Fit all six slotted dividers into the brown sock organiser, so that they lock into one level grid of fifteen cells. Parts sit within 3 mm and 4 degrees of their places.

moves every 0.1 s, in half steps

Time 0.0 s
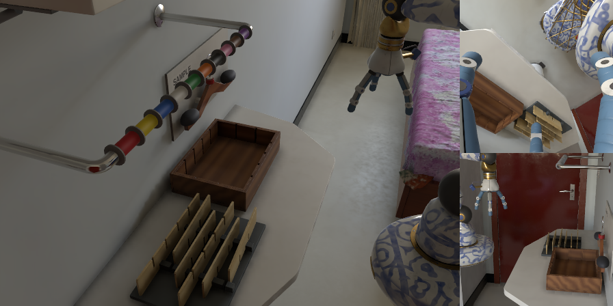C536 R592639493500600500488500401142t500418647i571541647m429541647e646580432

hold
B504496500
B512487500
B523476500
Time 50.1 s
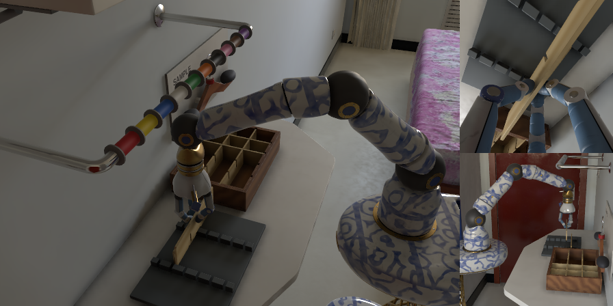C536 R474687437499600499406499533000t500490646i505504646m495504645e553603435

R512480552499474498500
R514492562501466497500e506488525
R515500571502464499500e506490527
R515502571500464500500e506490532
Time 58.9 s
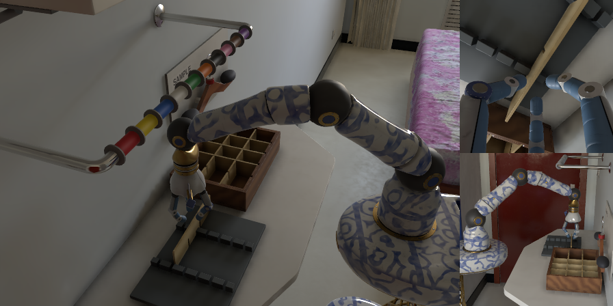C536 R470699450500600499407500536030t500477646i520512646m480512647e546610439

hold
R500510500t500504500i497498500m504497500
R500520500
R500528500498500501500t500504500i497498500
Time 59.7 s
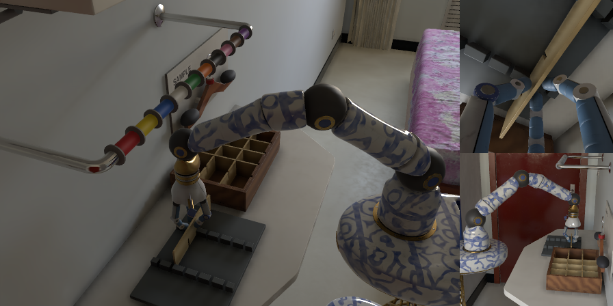C536 R470707450500600498407500536015t500485646i514508646m487507647e544612439

Rt500504500i496498500m505497500
Rt500504500i496498500m505497500
Rt500504500i496498500m505497499
Rt500499500i496498500m500500499
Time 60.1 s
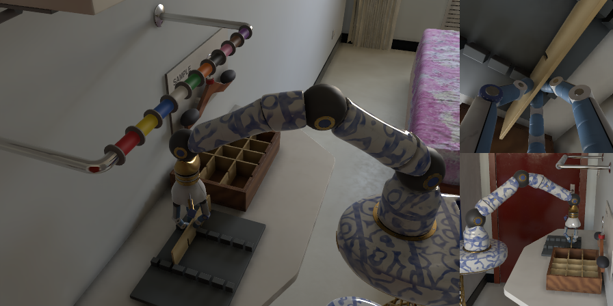C536 R470707450499600498407500536007t500488647i510507647m492506647e544612439

Ri496497500
Ri496497500
Ri496497500
Rt500502500i499499499m501499500
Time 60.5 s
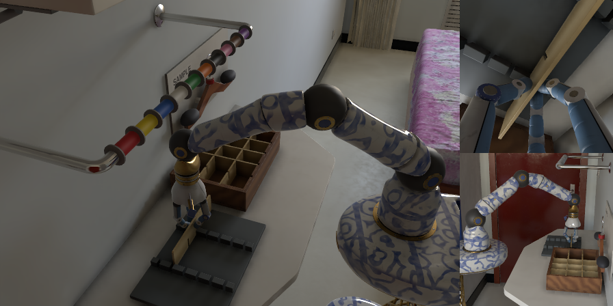C536 R470707450499600498407500536007t500485647i507505647m491506646e544612439

Rt500512494i487492490m513492492
Rt500522487i476485479m525485481
Rt500527482i470481471m531482472
Ri471482472m529483474
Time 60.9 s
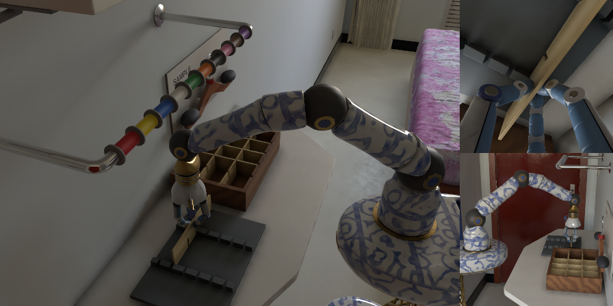C536 R470707450500600498407500536000t500489645i504503645m494503644e544612439

hold
hold
R500488500
R500474500
R500448500
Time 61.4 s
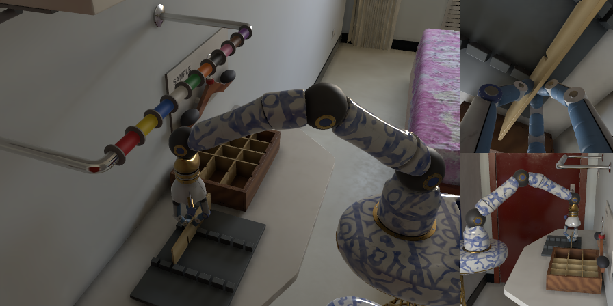C536 R470704450499600498407500536000t500489645i504504645m494503644e545611439

R500428500
R502424503500498500500
R503432508500494500500
R505450518500486500500
